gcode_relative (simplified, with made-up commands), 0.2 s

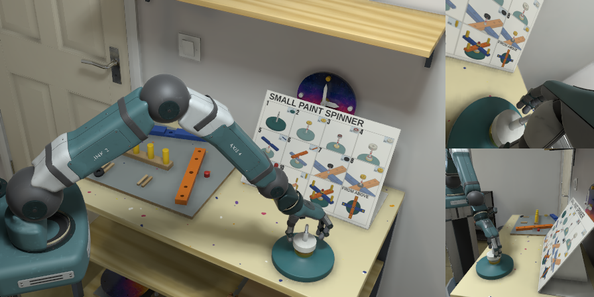R 700 1 88, -1 0 -100, 100 -3 -1, 66, tips 15 6 124, 21 87 125, 4 87 126. Camera 171 -995 1135, 23 78 -57, 96 -27 2

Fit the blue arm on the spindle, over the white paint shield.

G91 G1 X-0.9 Y3.4 Z33.4 A-0.1 B0.0 C0.2 S66.7
